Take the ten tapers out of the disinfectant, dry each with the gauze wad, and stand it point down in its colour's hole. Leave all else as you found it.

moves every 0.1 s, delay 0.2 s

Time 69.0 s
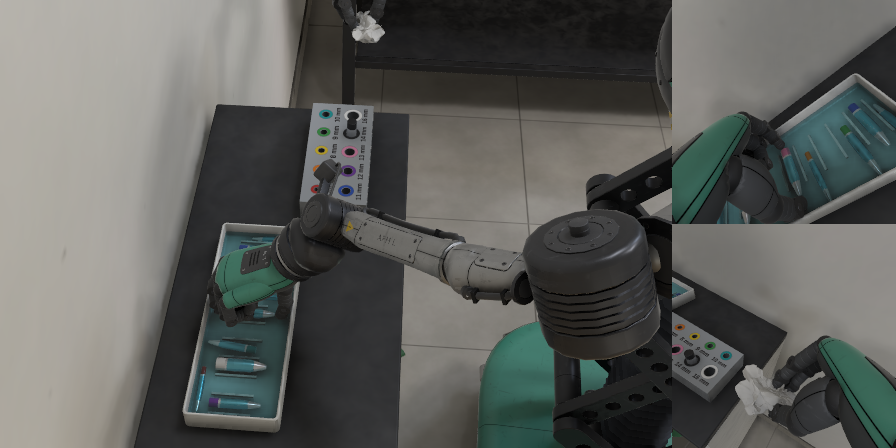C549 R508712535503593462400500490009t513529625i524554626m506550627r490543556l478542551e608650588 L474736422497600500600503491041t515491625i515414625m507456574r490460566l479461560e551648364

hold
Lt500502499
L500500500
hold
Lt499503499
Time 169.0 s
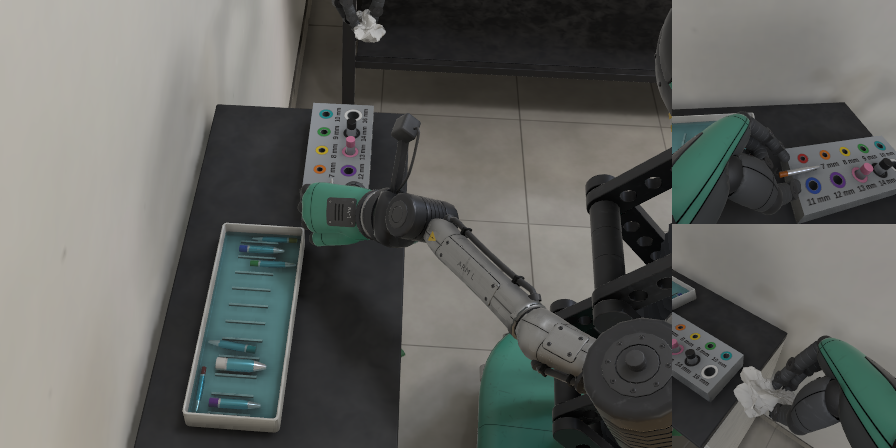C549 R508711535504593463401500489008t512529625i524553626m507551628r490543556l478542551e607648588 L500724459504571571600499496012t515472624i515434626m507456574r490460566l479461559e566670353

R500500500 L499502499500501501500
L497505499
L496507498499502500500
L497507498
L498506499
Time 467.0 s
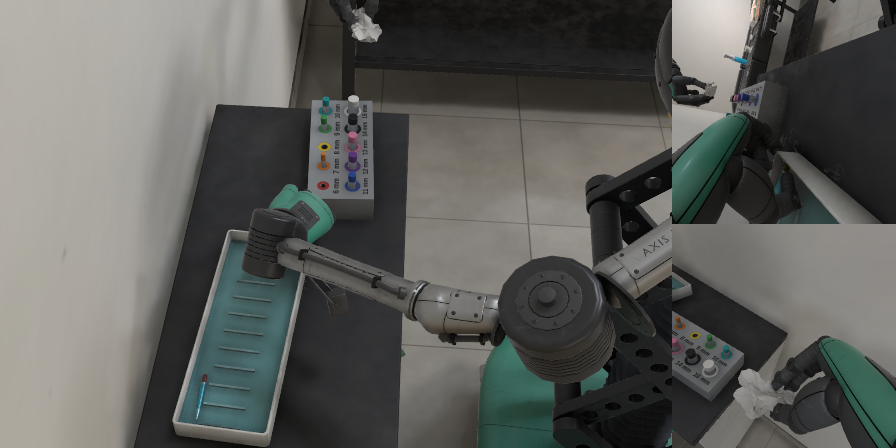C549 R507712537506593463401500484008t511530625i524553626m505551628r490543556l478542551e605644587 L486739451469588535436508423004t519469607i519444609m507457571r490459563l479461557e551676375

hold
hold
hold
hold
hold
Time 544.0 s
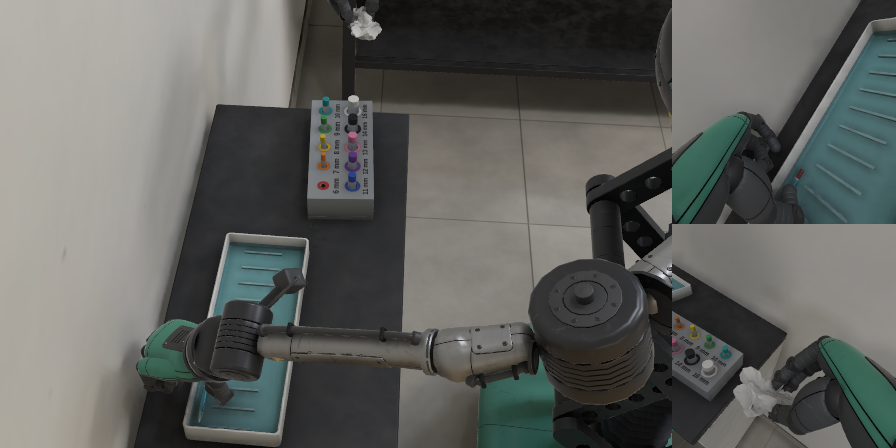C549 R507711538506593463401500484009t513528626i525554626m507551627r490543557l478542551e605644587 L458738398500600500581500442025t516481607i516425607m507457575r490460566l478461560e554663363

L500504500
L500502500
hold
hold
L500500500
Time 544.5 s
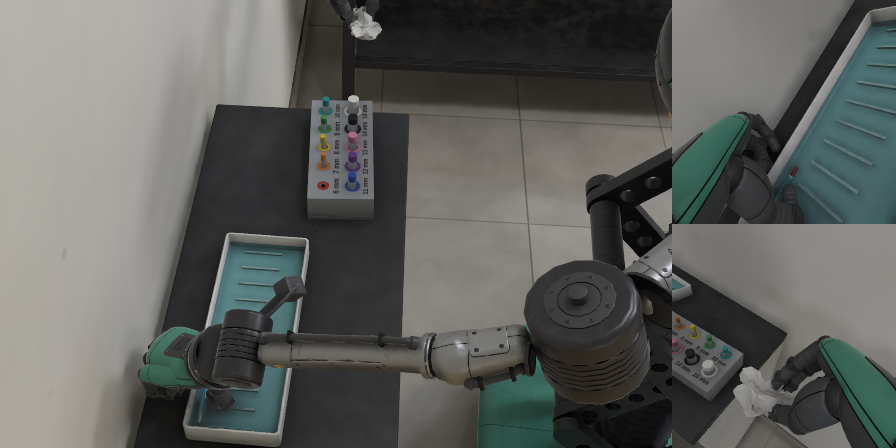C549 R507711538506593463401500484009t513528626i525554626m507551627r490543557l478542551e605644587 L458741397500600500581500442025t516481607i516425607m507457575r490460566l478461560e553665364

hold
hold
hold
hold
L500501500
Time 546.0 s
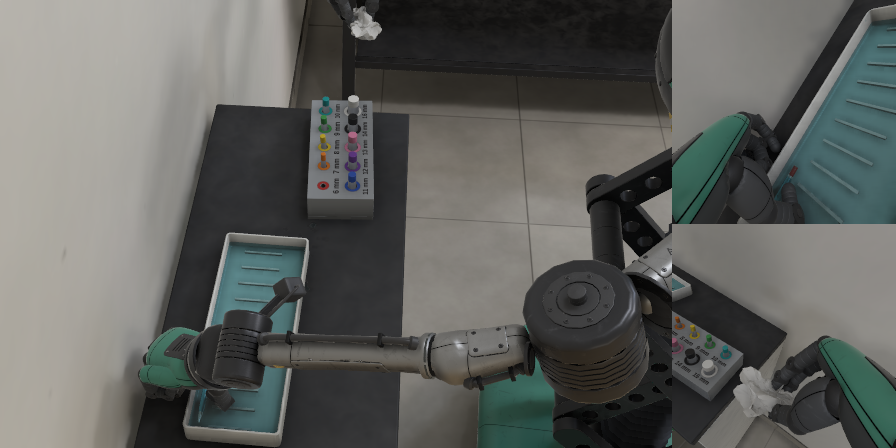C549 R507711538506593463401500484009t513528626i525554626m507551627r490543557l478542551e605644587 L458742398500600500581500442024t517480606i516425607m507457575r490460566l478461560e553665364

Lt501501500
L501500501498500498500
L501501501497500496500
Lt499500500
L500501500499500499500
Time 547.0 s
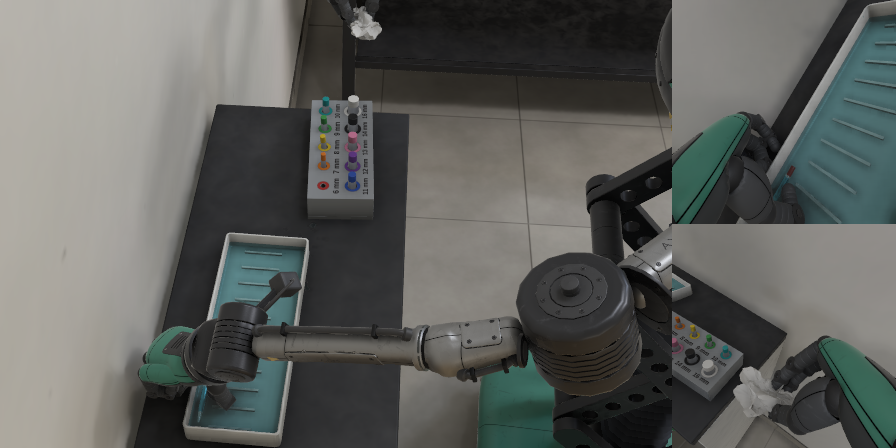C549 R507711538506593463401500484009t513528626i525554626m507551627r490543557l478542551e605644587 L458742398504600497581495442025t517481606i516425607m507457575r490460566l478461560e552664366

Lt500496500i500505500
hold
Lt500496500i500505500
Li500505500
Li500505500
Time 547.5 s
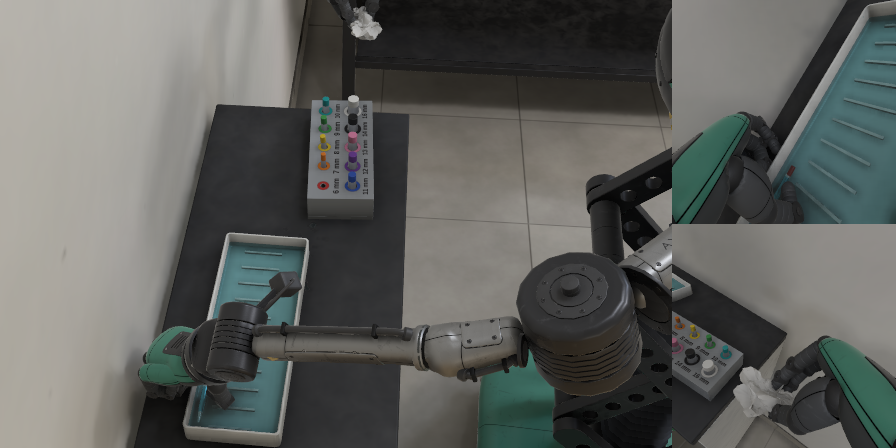C549 R507711538506593463401500484009t513528626i525554626m507551627r490543557l478542551e605644587 L458742398504600497581495442020t517478606i517430608m507457575r490460566l478461560e552664366

Lt501497500i501505500
Lt501496500i501505500
Lt501495500i501505500
Li500505500
Lt500496500i500505500
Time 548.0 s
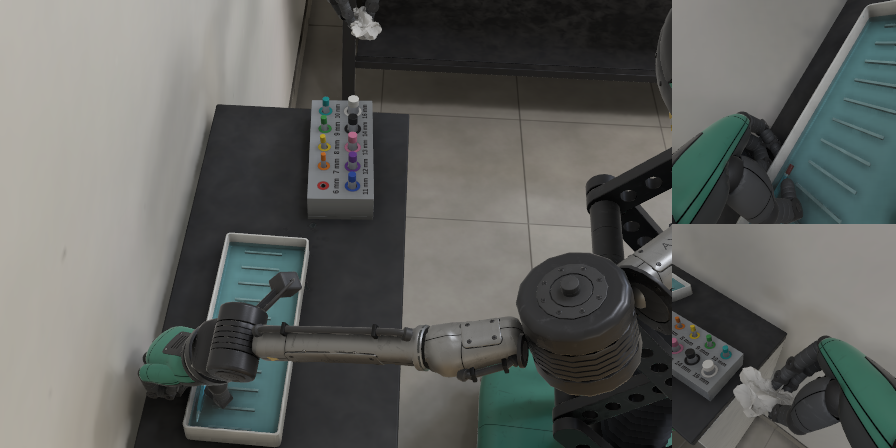C549 R507711538506593463401500484009t513528626i525554626m507551627r490543557l478542551e605644587 L458742398504600497581495442013t517475606i518437608m507457575r490460566l478461560e552664366

Lt500496500i500505500
Lt500496500i501505500
Lt500495500i500505500
Lt500495500i500505500
Lt500498500i500502499m500500499r500500499l501500499
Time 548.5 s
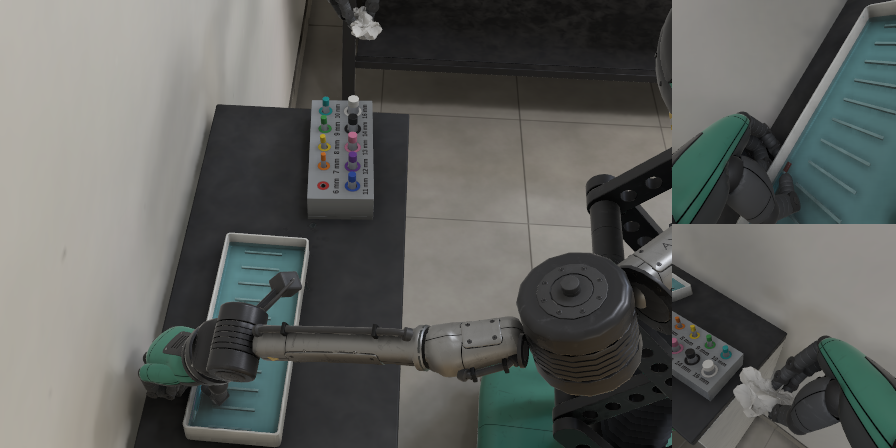C549 R507711538506593463401500484009t513528626i525554626m507551627r490543557l478542551e605644587 L458742398504600497581495442004t517470606i519444608m507457575r490460566l478461560e552664366

Lt500498499i500503498m500500498r500500498l501500498
Lt500498499i501503498m500500497
Lr500499498l500500498
hold
hold
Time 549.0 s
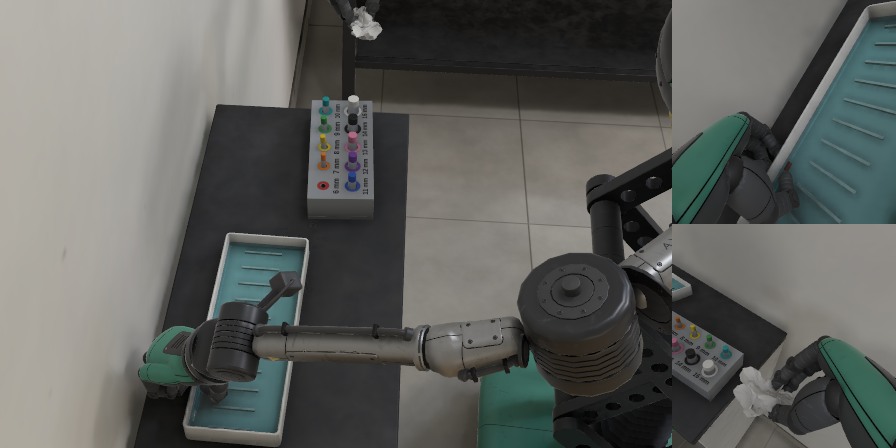C549 R507711538506593463401500484009t513528626i525554626m507551627r490543557l478542551e605644587 L458742398504600497581495442002t518468607i519445609m507457572r490460564l479461558e552664366

hold
hold
L500501500495500503500
L500501500490500506500
L500501500488499508500
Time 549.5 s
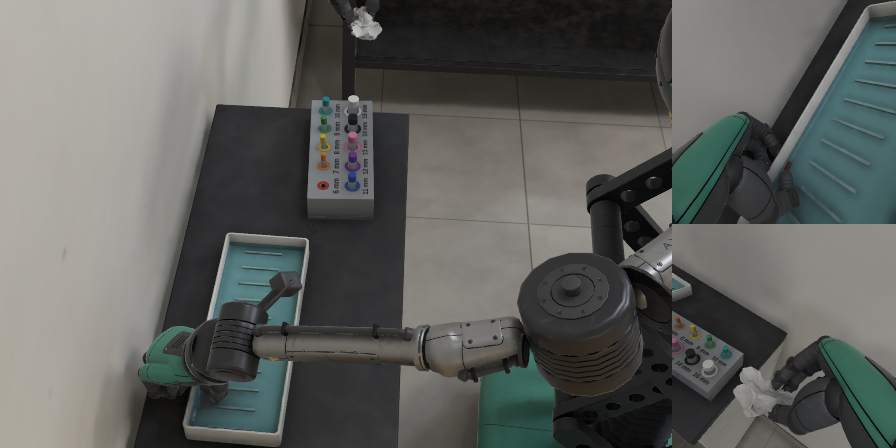C549 R507711538506593463401500484009t513528626i525554626m507551627r490543557l478542551e605644587 L458742398504600497581495442002t518468607i519445609m507457572r490459563l479461557e552664366

L500501500488498509500
L500500500488498510500
L500500500488498511500
L500500500490497512500
L500500500491497512500
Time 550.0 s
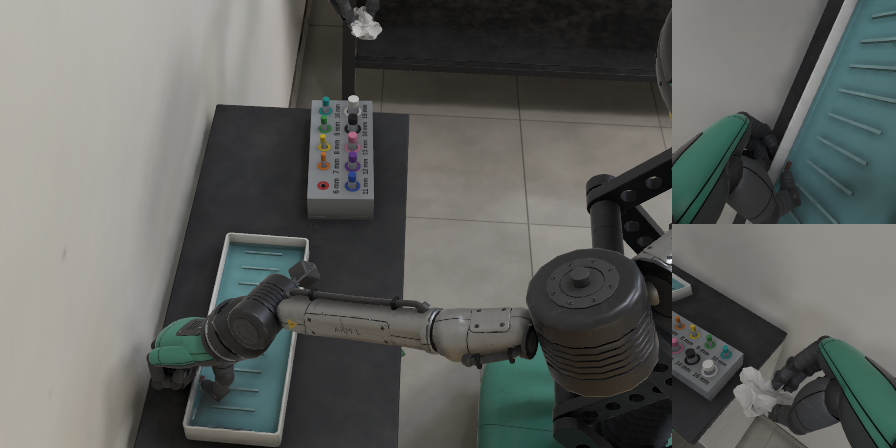C549 R507711538506593463401500484009t513528626i525554626m507551627r490543557l478542551e605644587 L458741397489597476583496445002t520468607i519446608m507456572r490459563l479461557e553659363

L500500499494497511500t498498499m500501498r500500499
L500499499497497510500
L500498499500497508500i500503499
L499498499501498506500
hold
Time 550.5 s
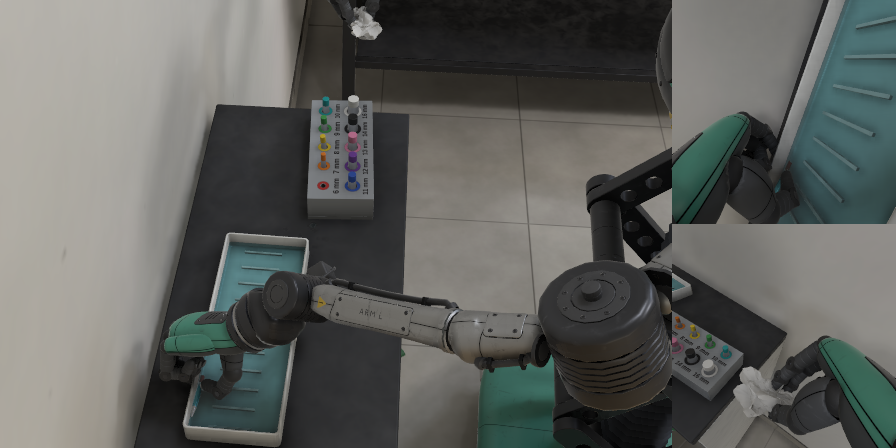C549 R507711538506593463401500484009t513528626i525554626m507551627r490543557l478542551e605644587 L458740397474590465586506449001t519467607i519446609m507456570r490459563l479461557e555660360

hold
hold
L500497500500499501500
L500496499500497501500
L500496499500496501500
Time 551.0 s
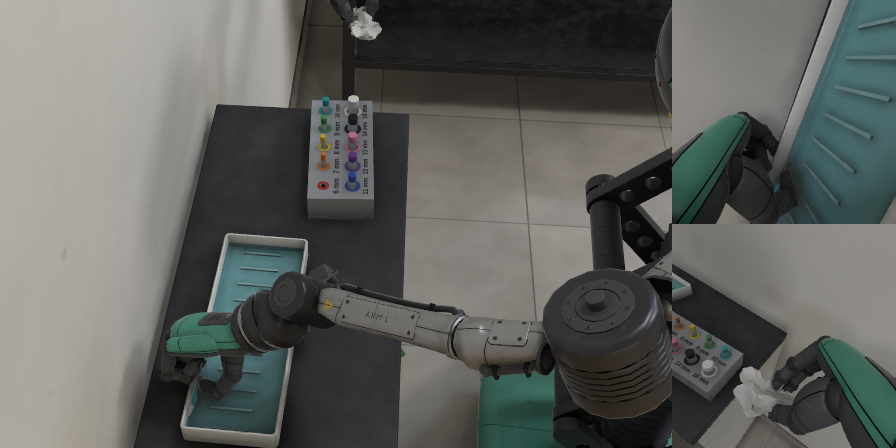C549 R507711538506593463401500484009t513528626i525554626m507551627r490543557l478542551e605644587 L457740396471589466586510451001t519467607i519446609m507457570r490459563l479461557e556661359

L500497499500496500500t499498499
L501498500
hold
Lt499498499i501504498
hold
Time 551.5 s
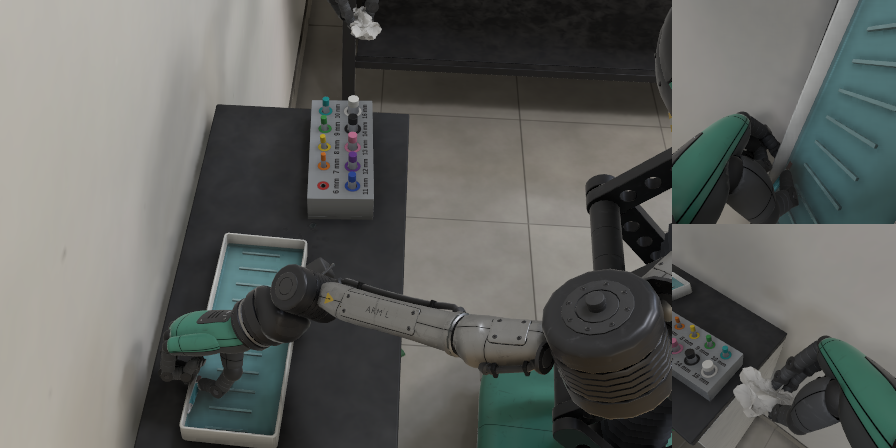C549 R507711538506593463401500484009t513528626i525554626m507551627r490543557l478542551e605644587 L457739396472589464589510455001t518467607i519446609m507457570r490459563l479461557e556661359

hold
Lt499497498
L501498500500499500500
hold
L501497500
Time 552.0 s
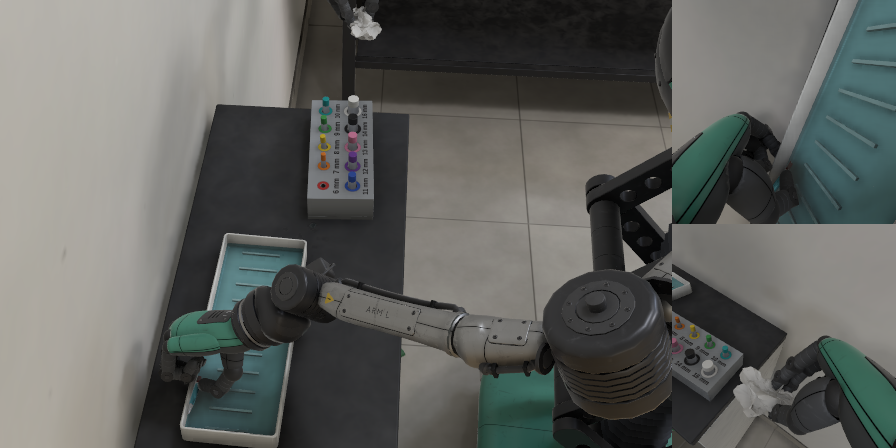C549 R507711538506593463401500484009t513528626i525554626m507551627r490543557l478542551e605644587 L457739396472589464589510455000t518467607i519446610m507457570r490459563l479461557e556661359

L501496500
hold
hold
hold
hold
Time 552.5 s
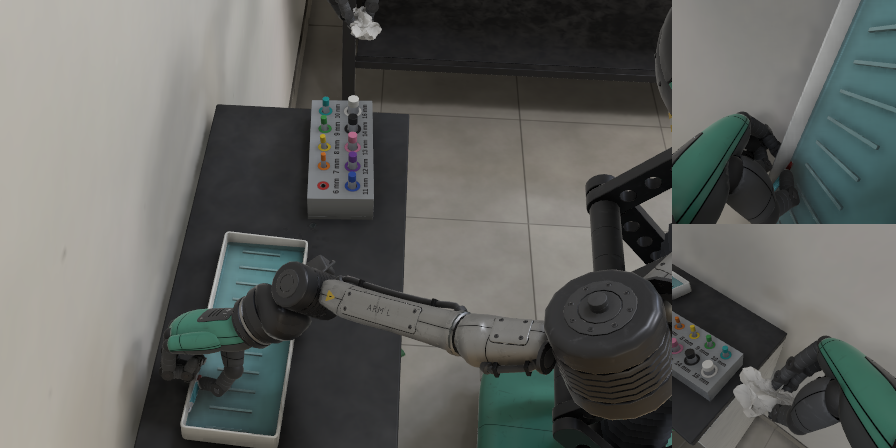C549 R507711538506593463401500484009t513528626i525554626m507551627r490543557l478542551e605644587 L457738396472589464589510456000t518466607i519446610m507457570r490459563l479461557e557661358

hold
hold
hold
hold
hold
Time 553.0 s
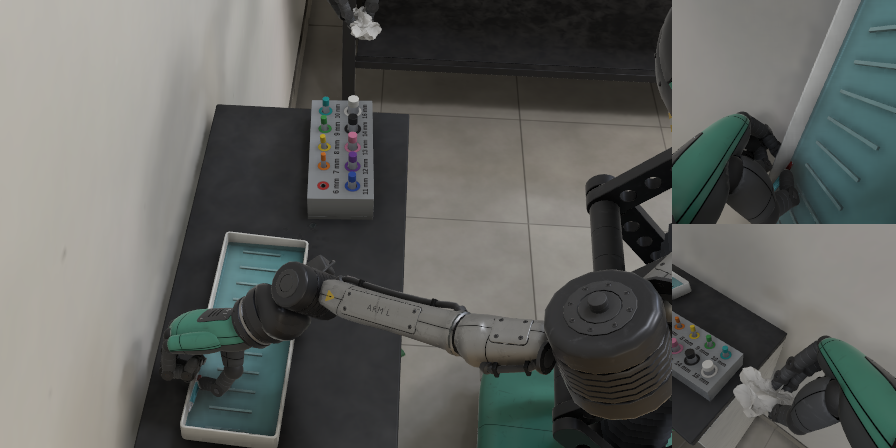C549 R507711538506593463401500484009t513528626i525554626m507551627r490543557l478542551e605644587 L457738396472589464589510456000t518466607i519446610m507457570r490459563l479461557e557661358

hold
hold
L500498501501499500500
L500498501501498500500
L500499501501497500500
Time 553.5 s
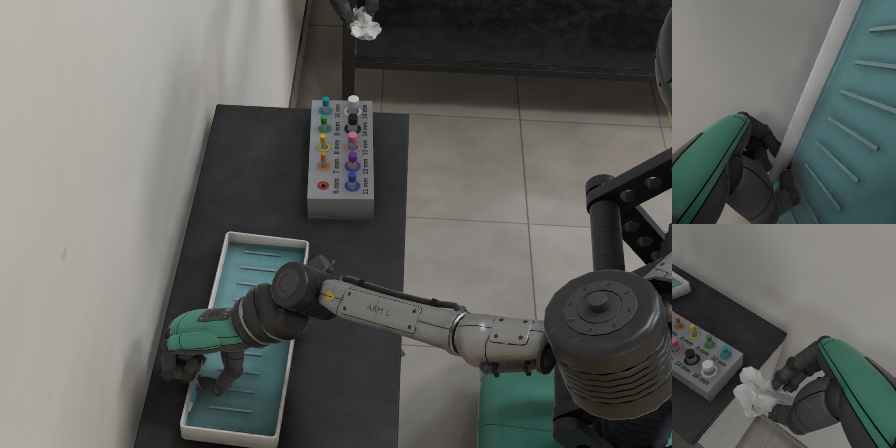C549 R507711538506593463401500484009t513528626i525554626m507551627r490543557l478542551e605644587 L457738396472589464589510456000t518466607i519446610m507457570r490459563l479461557e557661358

L500500500501496500500
L500500500501496500500
L500500500500497500500
L501499499500497500500
L501499499500497500500t500498499
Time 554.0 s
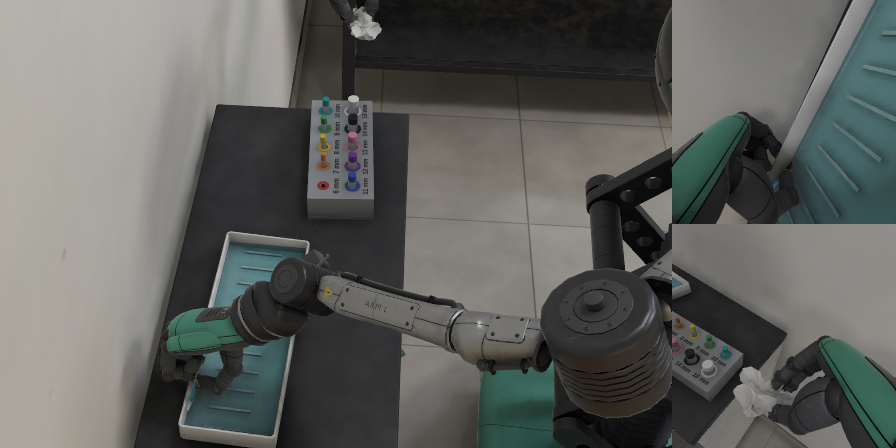C549 R507711538506593463401500484009t513528626i525554626m507551627r490543557l478542551e605644587 L457738396475590464592511462000t518466607i519446610m507457570r490459563l479461557e556662359

hold
L500499500500499500500
hold
hold
hold
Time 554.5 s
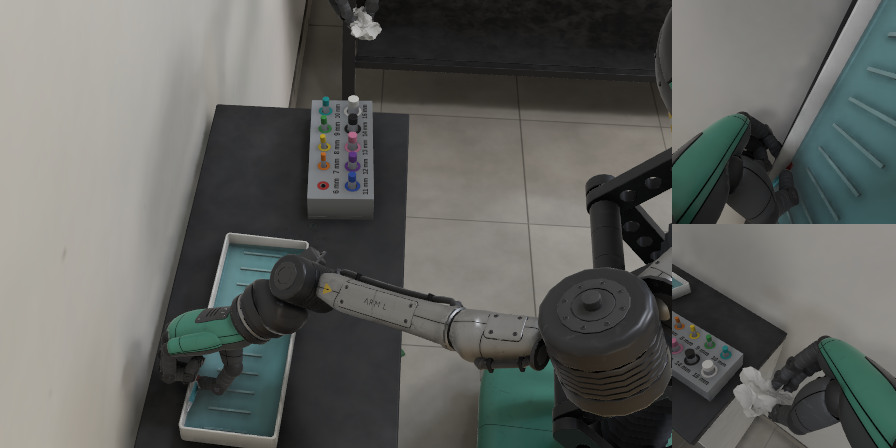C549 R507711538506593463401500484009t513528626i525554626m507551627r490543557l478542551e605644587 L457738396476590463593511465000t518466607i519446610m507457570r490459563l479461557e556662360

hold
hold
hold
hold
hold
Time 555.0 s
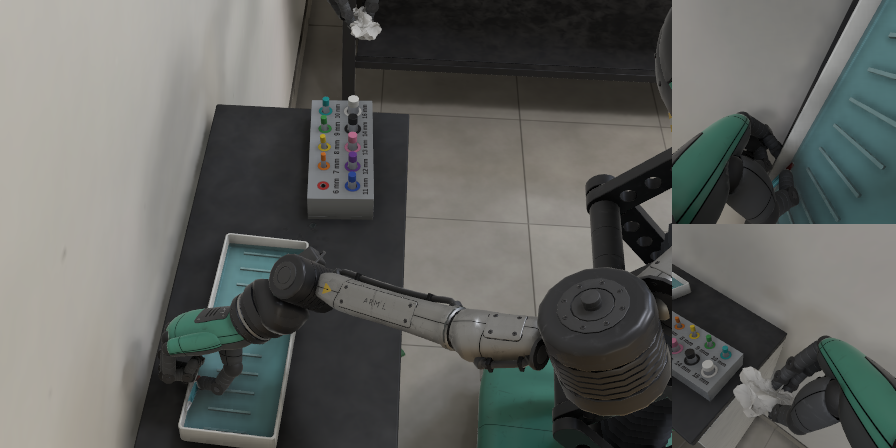C549 R507711538506593463401500484009t513528626i525554626m507551627r490543557l478542551e605644587 L457738396476590463593511465000t518466607i519446610m507457570r490459563l479461557e556662360

hold
hold
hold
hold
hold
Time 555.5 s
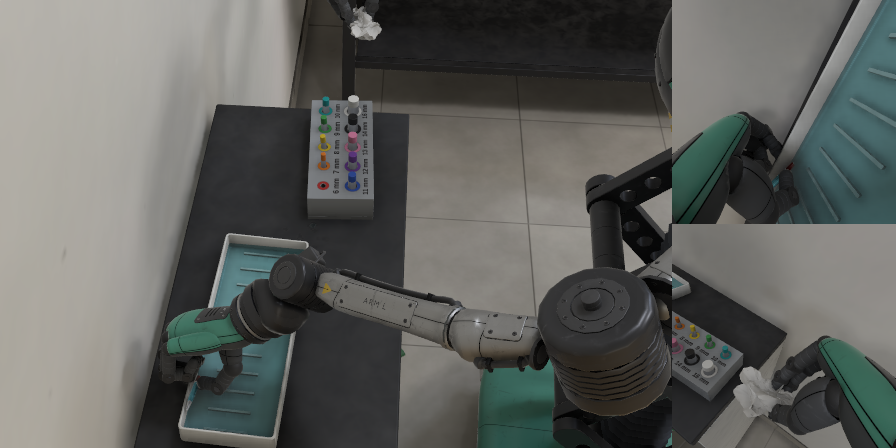C549 R507711538506593463401500484009t513528626i525554626m507551627r490543557l478542551e605644587 L457738396476590463593511465000t518466607i519446610m507457570r490459563l479461557e556662360

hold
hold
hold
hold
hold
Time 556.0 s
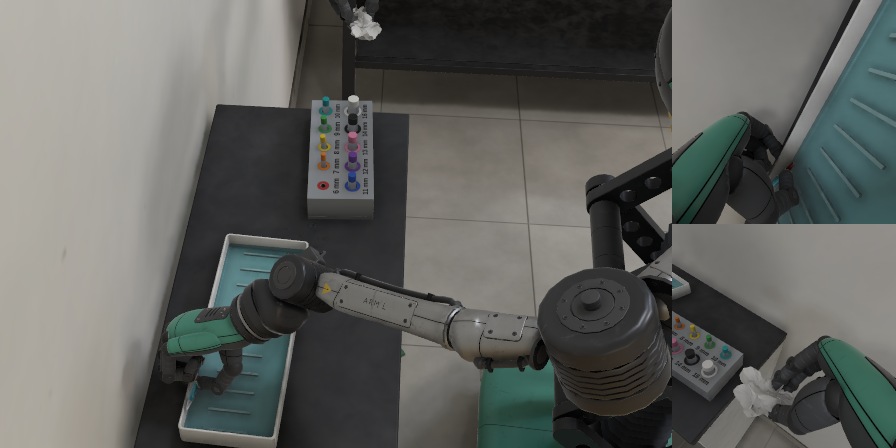C549 R507711538506593463401500484009t513528626i525554626m507551627r490543557l478542551e605644587 L457738396476590463593511465000t518466607i519446610m507457570r490459563l479461557e556662360

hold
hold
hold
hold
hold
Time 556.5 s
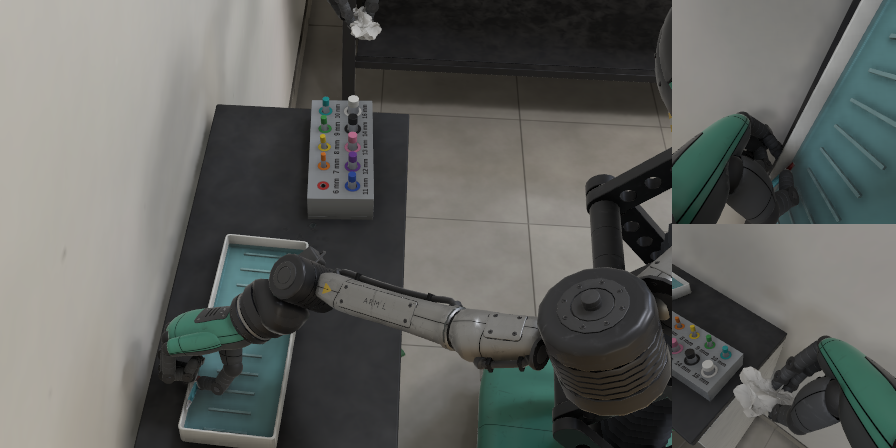C549 R507711538506593463401500484009t513528626i525554626m507551627r490543557l478542551e605644587 L457738396476590463593511465000t518466607i519446610m507457570r490459563l479461557e556662360

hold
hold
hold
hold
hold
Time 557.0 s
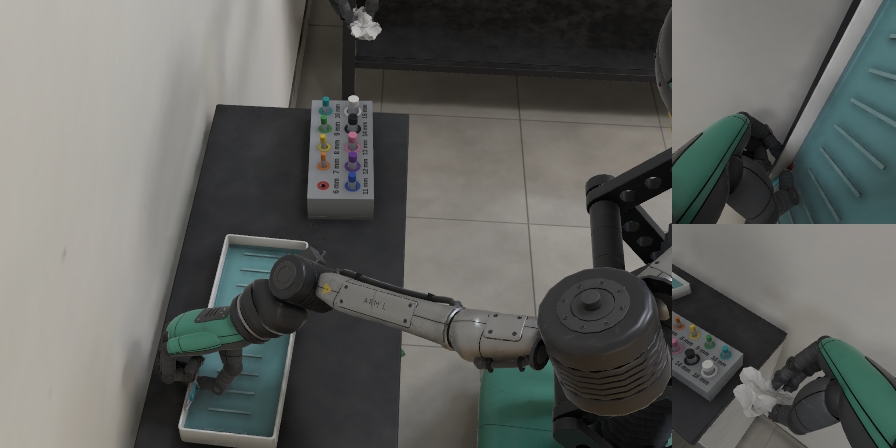C549 R507711538506593463401500484009t513528626i525554626m507551627r490543557l478542551e605644587 L457738396476590463593511465000t518466607i519446610m507457570r490459563l479461557e556662360

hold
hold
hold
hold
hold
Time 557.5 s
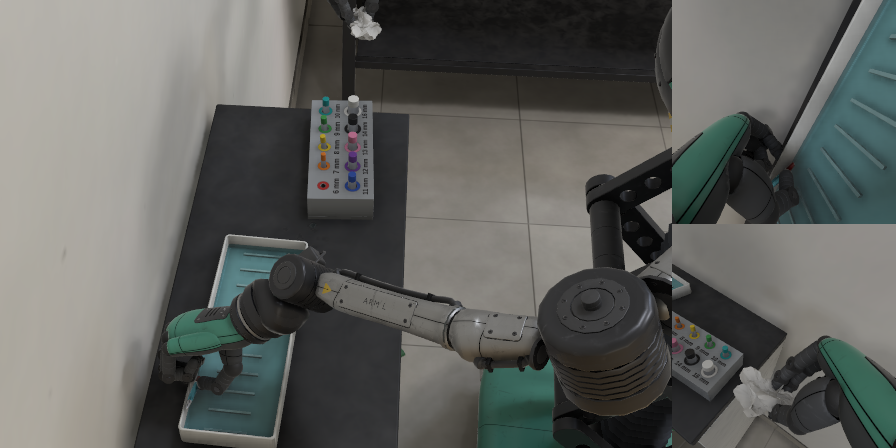C549 R507711538506593463401500484009t513528626i525554626m507551627r490543557l478542551e605644587 L457738396476590463593511465000t518466607i519446610m507457570r490459563l479461557e556662360

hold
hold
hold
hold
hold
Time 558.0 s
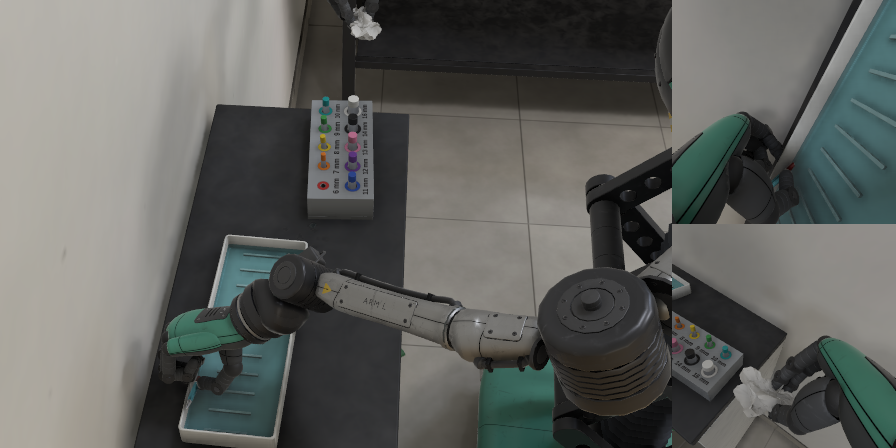C549 R507711538506593463401500484009t513528626i525554626m507551627r490543557l478542551e605644587 L457738396476590463593511465000t518466607i519446610m507457570r490459563l479461557e556662360

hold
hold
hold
L501499500500498500500
L501499500500497500500
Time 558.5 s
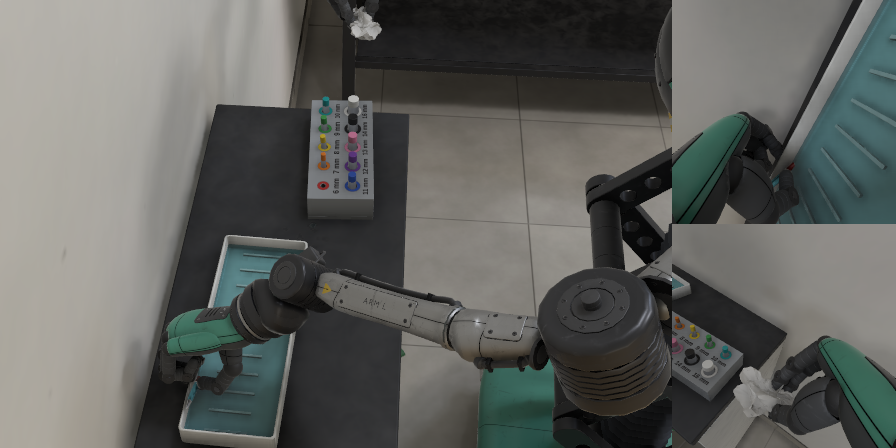C549 R507711538506593463401500484009t513528626i525554626m507551627r490543557l478542551e605644587 L457738396476590463593511465000t518466607i519446610m507457570r490459563l479461557e556662360

L501499500500496500500
L501499499500496500500
L501499499500497500500
L500499499500497500500
L500499500501497500500
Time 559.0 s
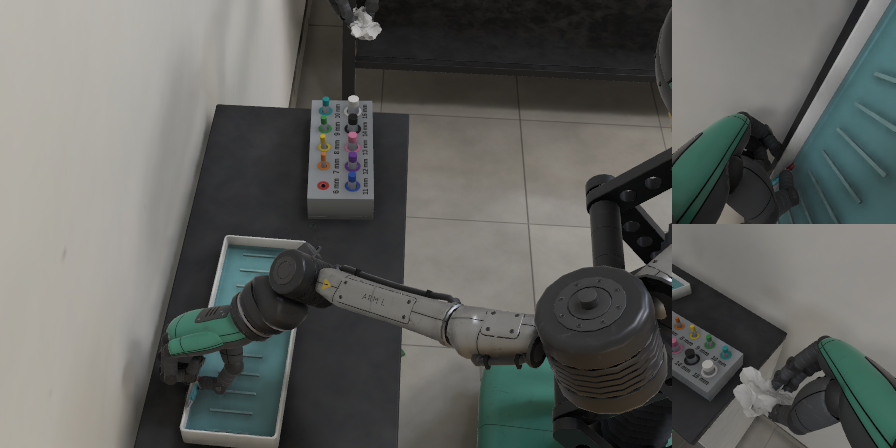C549 R507711538506593463401500484009t513528626i525554626m507551627r490543557l478542551e605644587 L458738395478590462595511471000t518466607i519446610m507457570r490459563l479461557e555663361

L500498500501497500500
L501498500500498500500
hold
L500498500500499500500
hold
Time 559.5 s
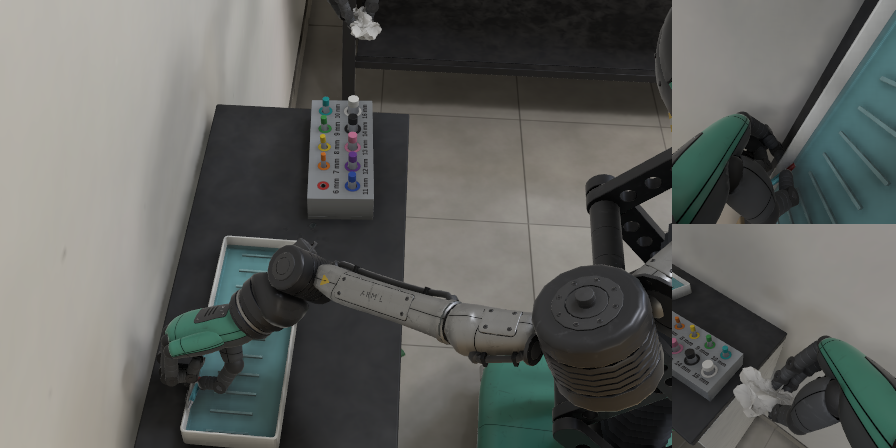C549 R507711538506593463401500484009t513528626i525554626m507551627r490543557l478542551e605644587 L458738395480590461596511475000t518466607i519446610m507457570r490459563l479461557e555663361

hold
L500498500
hold
L501498500
L501498500
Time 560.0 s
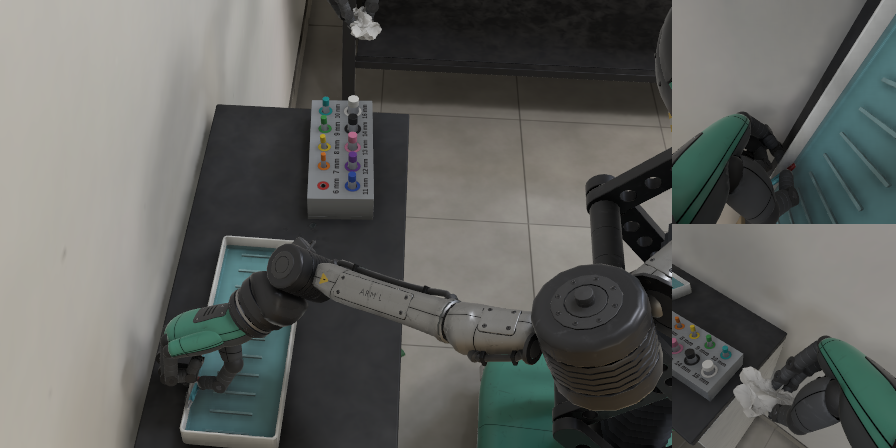C549 R507711538506593463401500484009t513528626i525554626m507551627r490543557l478542551e605644587 L457738395481590461596511476000t518466607i519446610m507457570r490459563l479461557e555663361

hold
hold
hold
hold
hold
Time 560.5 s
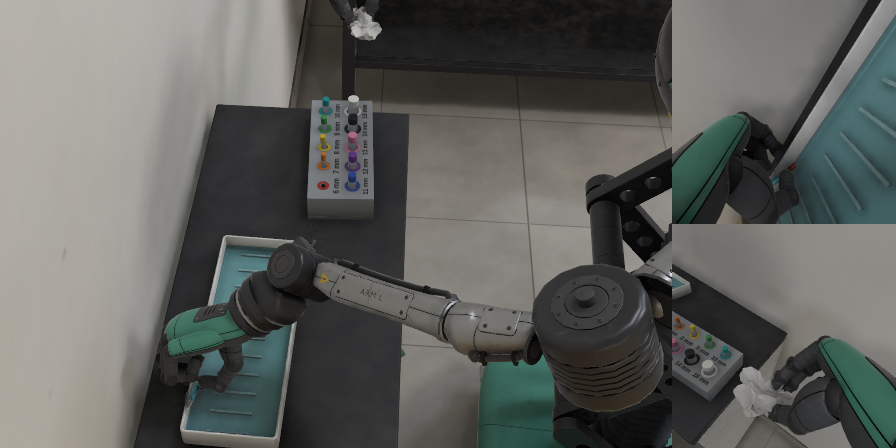C549 R507711538506593463401500484009t513528626i525554626m507551627r490543557l478542551e605644587 L458738395480590461596511476000t518466607i519446610m507457570r490459563l479461557e555663361

hold
hold
hold
hold
hold
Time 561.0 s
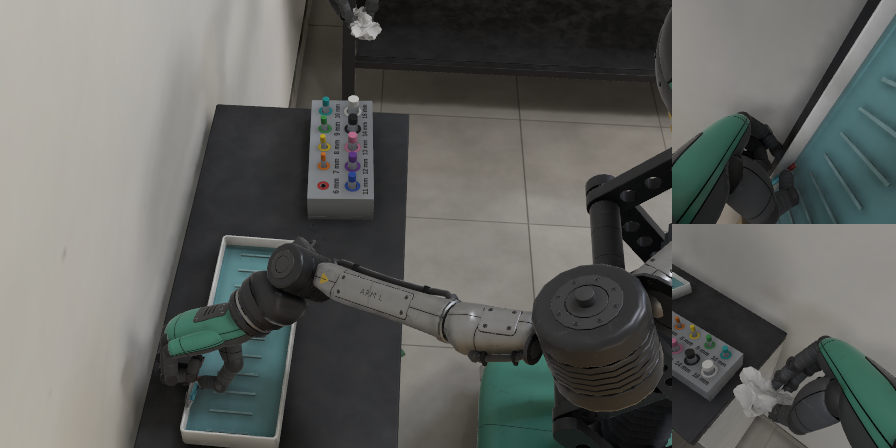C549 R507711538506593463401500484009t513528626i525554626m507551627r490543557l478542551e605644587 L458738395480590461596511476000t518466607i519446610m507457570r490459563l479461557e555663361

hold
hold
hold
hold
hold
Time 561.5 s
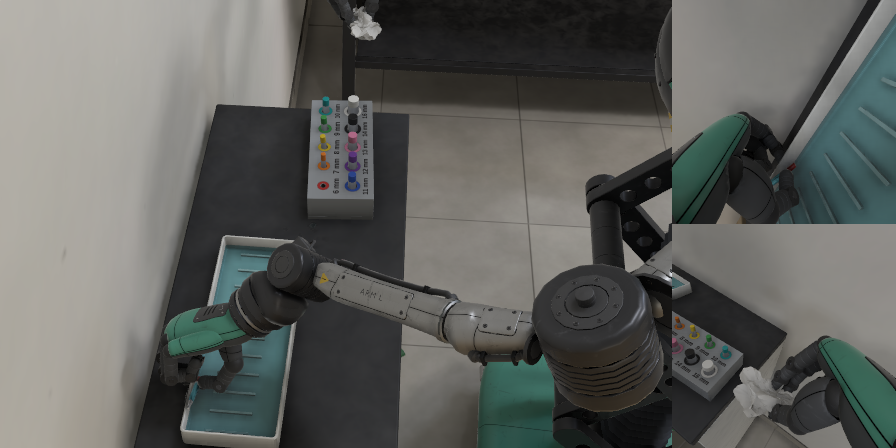C549 R507711538506593463401500484009t513528626i525554626m507551627r490543557l478542551e605644587 L458738395481590461596511476000t518466607i519446610m507457570r490459563l479461557e555663361

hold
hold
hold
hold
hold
